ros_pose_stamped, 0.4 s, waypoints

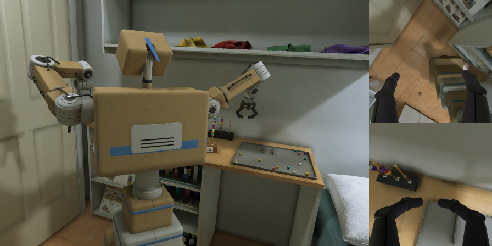R 325 -734 169, 42 -28 -86, -53 -85 2, 26, tips 0 -22 130, 0 21 130. L 409 216 136, 0 0 -100, 0 -100 0, 126, tips 0 75 146, 0 -74 147. Base. Camera -936 277 521, 88 -41 -25, -41 -91 5
right_pose: {position: {x: 0.3253, y: -0.7343, z: 0.1690}, orientation: {x: 0.929, y: -0.262, z: 0.250, w: 0.079}}
right_gripper: {position: 0.0264}
right_thumb: {thumb_x: 0.0000, thumb_y: -0.0216, thumb_z: 0.1296}
right_index: {index_x: 0.0000, index_y: 0.0214, index_z: 0.1302}
left_pose: {position: {x: 0.4087, y: 0.2164, z: 0.1364}, orientation: {x: 1.000, y: 0.000, z: -0.001, w: 0.000}}
left_gripper: {position: 0.1261}
left_thumb: {thumb_x: 0.0000, thumb_y: 0.0746, thumb_z: 0.1460}
left_index: {index_x: 0.0000, index_y: -0.0740, index_z: 0.1466}
base: {forward: 0.0000, left: 0.0000, turn_left: 0.000}

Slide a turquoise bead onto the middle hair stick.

right_pose: {position: {x: 0.1986, y: -0.7980, z: 0.1311}, orientation: {x: 0.848, y: -0.453, z: 0.236, w: 0.142}}
right_gripper: {position: 0.0265}
right_thumb: {thumb_x: 0.0000, thumb_y: -0.0223, thumb_z: 0.1296}
right_index: {index_x: 0.0000, index_y: 0.0218, index_z: 0.1301}
left_pose: {position: {x: 0.4085, y: 0.2161, z: 0.1368}, orientation: {x: 1.000, y: 0.000, z: 0.000, w: 0.000}}
base: {forward: 0.0002, left: 0.0001, turn_left: 0.000}
